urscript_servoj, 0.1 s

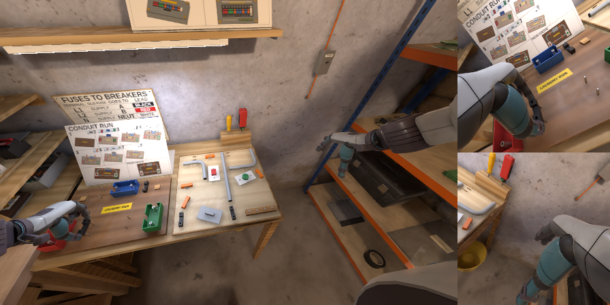R joints -2 130 -25 128 22 -15 104, 500 -481 1064, 0 0 -100, 100 0 0, 119, tips 21 -14 152, 30 130 154, 6 130 155. L joints 21 106 -52 130 19 -28 86, 421 499 937, 0 0 -100, -100 -6 0, 33, tips 22 -20 153, 22 -90 155, 9 -56 78. Torso joints 544. Base. Head -8 45. Camera 141 -11 1526, 70 -10 -71, -14 -99 0
servoj([-0.0306, 2.2735, -0.4412, 2.2366, 0.3887, -0.2652, 1.8223]) # right
rq_move(0) # right
set_thumb([0.021, -0.014, 0.152]) # right
set_index([0.030, 0.130, 0.154]) # right
set_middle([0.006, 0.130, 0.155]) # right
servoj([0.3652, 1.8545, -0.9006, 2.2636, 0.3365, -0.4965, 1.4928]) # left
rq_move(185) # left
set_thumb([0.022, -0.020, 0.153]) # left
set_index([0.022, -0.090, 0.155]) # left
set_middle([0.009, -0.056, 0.078]) # left
set_torso([0.544])
set_base([0.000, 0.000, 0.0000])
set_head([-0.1360, 0.7840])

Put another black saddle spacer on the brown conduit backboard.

servoj([-0.0320, 2.2736, -0.4403, 2.2358, 0.3890, -0.2650, 1.8223]) # right
servoj([0.3540, 1.8469, -0.8835, 2.2594, 0.3556, -0.5060, 1.4785]) # left
rq_move(217) # left
set_thumb([0.023, -0.040, 0.150]) # left
set_index([0.024, -0.073, 0.151]) # left
set_middle([0.009, -0.056, 0.079]) # left
